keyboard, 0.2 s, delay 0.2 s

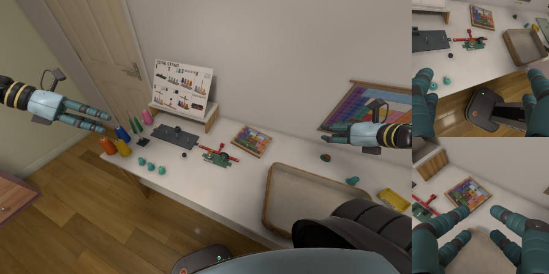R 431 330 336, -12 65 75, 99 0 15, 24, tips 19 -20 131, 19 20 131, -19 21 131, -19 -20 131. L -310 264 314, 70 67 24, 63 -41 -66, 112, tips 19 66 131, 19 -66 131, -19 -66 131, -19 66 131. Base. Camera 698, 0 73 68, 100 0 0

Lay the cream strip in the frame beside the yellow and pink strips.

R> d1 L> d1 r1 B -18 -20 -0.1
